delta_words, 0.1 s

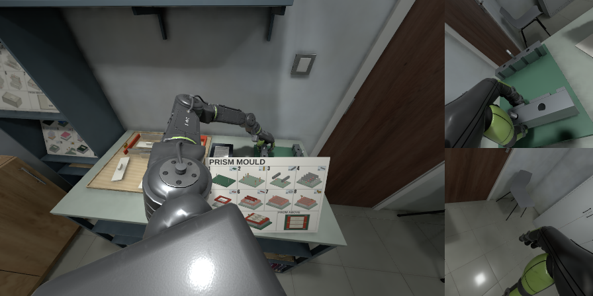R 436 219 -304, 0 100 0, 91 0 42, 96, tips 15 -12 123, 21 106 124, 4 106 125, -13 107 122, -28 104 102. L 226 560 571, 5 100 1, -100 5 -6, 25, tips 10 -26 124, 25 -64 125, 11 -67 126, -10 -43 56, -22 -42 51. Base. Head 66 43. Camera 1430, 0 69 73, 100 0 0

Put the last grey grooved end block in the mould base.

R near 1t500500500 L left 1 near 1 tipaway 0 close 15t509457479i495521491m495523489r500500499l501500500 B500500500
